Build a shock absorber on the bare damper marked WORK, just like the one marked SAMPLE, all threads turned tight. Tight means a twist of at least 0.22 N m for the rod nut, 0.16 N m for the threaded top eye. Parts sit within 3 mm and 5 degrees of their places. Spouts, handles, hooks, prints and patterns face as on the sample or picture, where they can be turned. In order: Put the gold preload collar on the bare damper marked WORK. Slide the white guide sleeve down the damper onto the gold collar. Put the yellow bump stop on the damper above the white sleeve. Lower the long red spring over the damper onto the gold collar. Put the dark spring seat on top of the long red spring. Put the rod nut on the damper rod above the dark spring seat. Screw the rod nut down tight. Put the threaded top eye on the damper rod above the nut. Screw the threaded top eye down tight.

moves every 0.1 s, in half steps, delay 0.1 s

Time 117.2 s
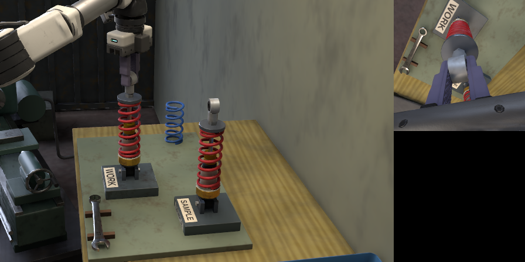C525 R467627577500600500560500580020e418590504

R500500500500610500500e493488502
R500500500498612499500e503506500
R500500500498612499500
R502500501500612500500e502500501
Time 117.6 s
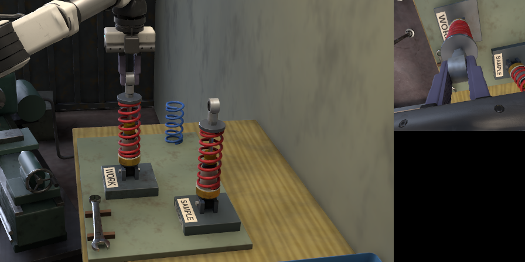C525 R467627577500600500599500514020e415586504

R502500501498610499500e502500501
R502500501498610499500e506506502
R502500501498612499500e500496503
R502500501498612499500e500498503
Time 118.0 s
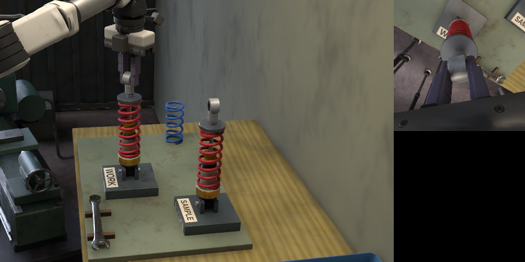C525 R467627577500600500580500440020e415586504

R502500501498612499500e503502502
R502500501498610499500e502500501
R503500500498610499500e500496503
R503500500500612500500e498492503
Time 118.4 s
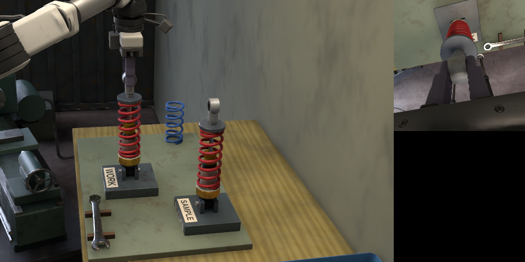C525 R467627577500600500514500401020e416586504

R503500500500612500500e500496503
R503500500497612500500e500494503
R503500500497612500500e506504502
R503500500500612500500e499496502
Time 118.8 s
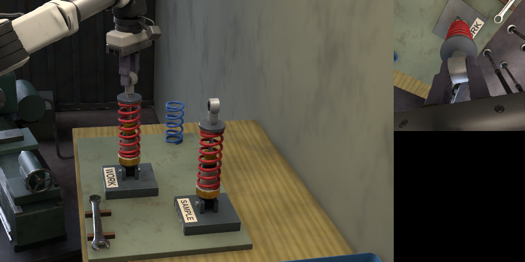C525 R467627578500600500440500420020e415586504

R501500498500610500500e502500501
R501500498499610502500e495490503
R501500498499604502527
R501500498500568500500
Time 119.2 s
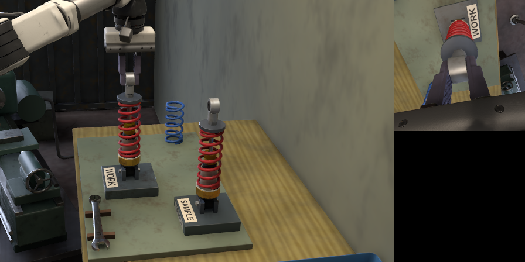C525 R467627578500600500401500485020e415585504

R501500498499528502500
R501500498499506502500
hold
hold
